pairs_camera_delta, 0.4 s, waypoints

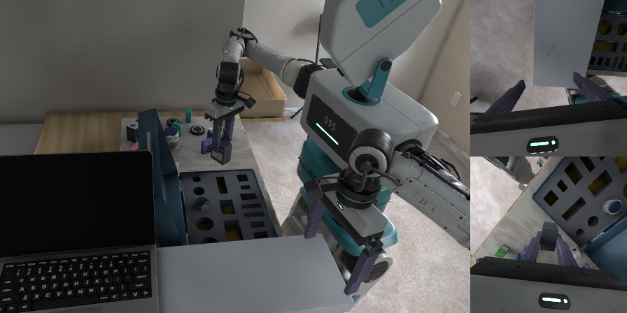R -44 -36 1283, -10 79 61, -67 39 -63, 37. L 184 199 765, -10 79 61, -40 -59 70, 128. Base. Camera 1749, 10 -79 -61

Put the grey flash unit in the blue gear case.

R: position x=+22 y=+81 z=-119 rotation rx=-2.8 ry=+20.8 rz=+15.7 grip=-10 | L: position x=+0 y=+1 z=+0 | base forward=+0 left=+0 turn_left=+0.0
